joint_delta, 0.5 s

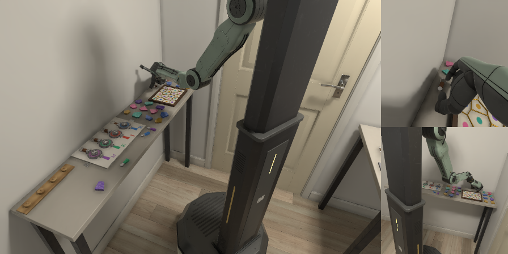R joints -7 27 58 -39 -51 90, 796 3 31, 40 13 -91, 50 -86 9, 24, tips 22 26 128, 22 86 131, 8 53 90, -13 48 80. Torso joints 772. Base. Camera -522 680 787, 64 -48 -60, -58 -81 3

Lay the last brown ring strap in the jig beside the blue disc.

R498520465475493551499t500500501i500500500m500500500r500500500
